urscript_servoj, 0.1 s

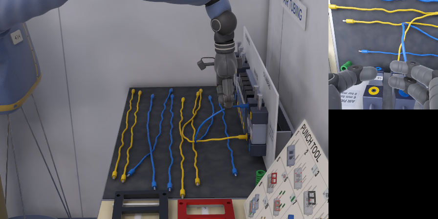R joints 119 35 -127 85 -72 21 45, 894 -343 196, 6 -3 -100, -1 100 -3, 20, tips 0 -22 158, 15 21 160, -15 21 160. Torso joints 648. Base. Camera 773 -1792 821, -5 91 -40, 100 4 -3
servoj([2.0816, 0.6149, -2.2172, 1.4755, -1.2536, 0.3751, 0.7905])
rq_move(221)
set_thumb([0.000, -0.022, 0.158])
set_index([0.015, 0.021, 0.160])
set_middle([-0.015, 0.021, 0.160])
set_torso([0.648])
set_base([0.000, 0.000, 0.0000])

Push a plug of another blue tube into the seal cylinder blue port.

servoj([2.0524, 0.6435, -2.2415, 1.4734, -1.2272, 0.3268, 0.7637])
set_base([0.000, 0.000, -0.0002])
